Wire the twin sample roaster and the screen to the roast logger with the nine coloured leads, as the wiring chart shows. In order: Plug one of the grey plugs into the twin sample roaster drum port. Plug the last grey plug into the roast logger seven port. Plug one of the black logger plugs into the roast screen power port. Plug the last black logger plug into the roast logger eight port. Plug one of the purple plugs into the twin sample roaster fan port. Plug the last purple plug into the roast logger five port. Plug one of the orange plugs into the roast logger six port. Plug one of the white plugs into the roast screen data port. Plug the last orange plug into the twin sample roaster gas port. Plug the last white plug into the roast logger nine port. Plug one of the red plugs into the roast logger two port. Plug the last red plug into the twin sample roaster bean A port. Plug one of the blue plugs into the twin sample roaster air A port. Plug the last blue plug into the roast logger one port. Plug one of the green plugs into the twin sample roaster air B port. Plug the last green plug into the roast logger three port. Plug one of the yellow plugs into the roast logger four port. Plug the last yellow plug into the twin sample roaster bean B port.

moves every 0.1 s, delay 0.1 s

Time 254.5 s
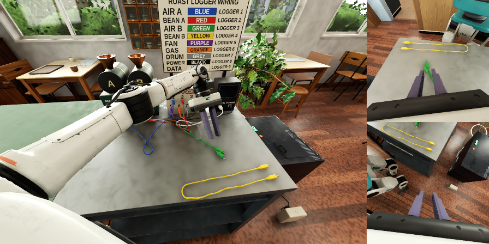C540 R615572252489597523589500545029e624541170 L533599345528579445411500455026e468544322 E523540

L513507478500497500500
L516509472500495500500
L516510471500495500500
L514511475499496500500
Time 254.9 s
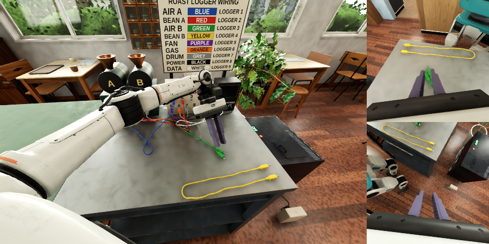C540 R615572252489597523589500545029e624541170 L539602335530579447413500451021e461548324 E523540

L510512481499497500500
L507513488
L504514493500499500500
L503515495
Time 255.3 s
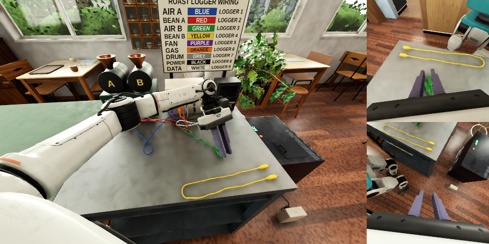C540 R615572252489597523589500545029e624541170 L543607328532579448415500448021e457553324 E523540

L501515498
L499509503
L496503507
L494499509
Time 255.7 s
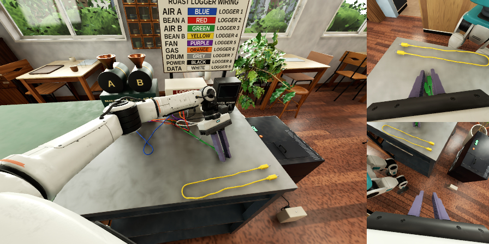C540 R615572252489597523589500545029e624541170 L543612328532579448415500447021e457556323 E523540

L494499510
L494500511
L494500509
L496500505
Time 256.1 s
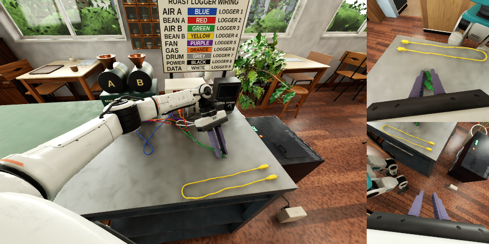C540 R615572252489597523589500545029e624541170 L540612332532579448415500447021e458555324 E523540

hold
hold
L500501500500500500479
hold
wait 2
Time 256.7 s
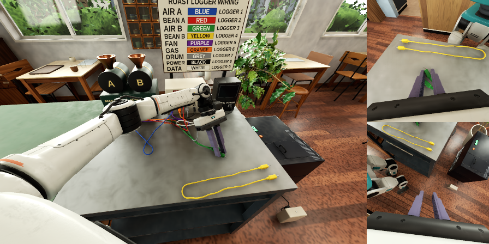C540 R615572252489597523589500545029e624541170 L540612333532579448415500447021e458555324 E523540

hold
hold
hold
hold
L498487503500498500500
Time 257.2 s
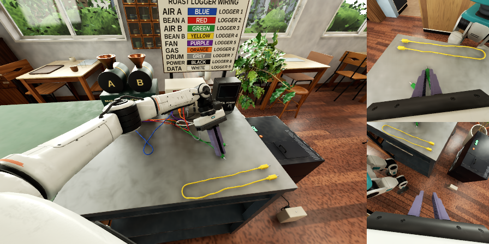C540 R615572252489597523589500545029e624541170 L540612333532579448415500447012e458555324 E523540

L496474505500495500500
L493468506500489500500
L491469506500484500500
L490471506500483499500
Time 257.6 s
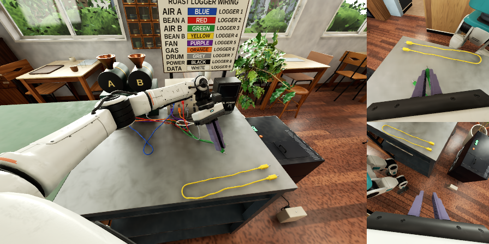C540 R615572252489597523589500545029e624541170 L538603335537579451420500440012e451552325 E523540

L490474506499483499500
L489478507499482500500
L487481508500482500500
L485485508500482500500
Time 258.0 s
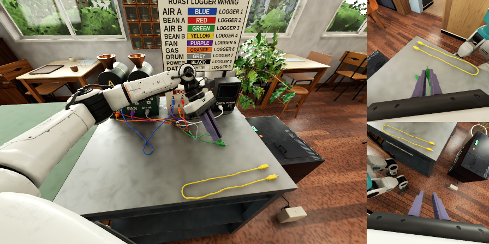C540 R615572252489597523589500545029e624541170 L533592338549579463440500420012e435548326 E523540

L483488509499482500500e469491495
L482490509499483500500
L481492510500483500500
L480493511500482500500
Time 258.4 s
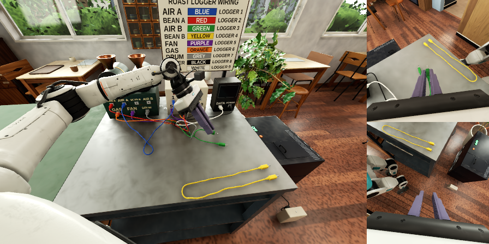C540 R615572252489597523589500545029e624541170 L526586342557579478464500407012e421545324 E523540

L479494511500482500500
L478496511500483500500
L478497511499483500500
L478497511499482500500
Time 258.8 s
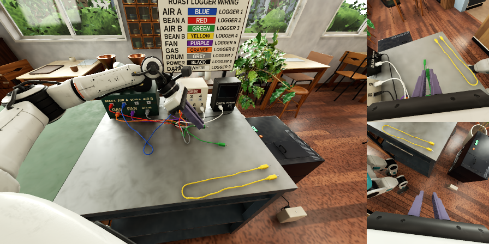C540 R615572252489597523589500545029e624541170 L516583347561579495491500400012e408543319 E523540

L477497511500482500500
L477498512500482500500
L477499512500482501500
L476499512500482501500
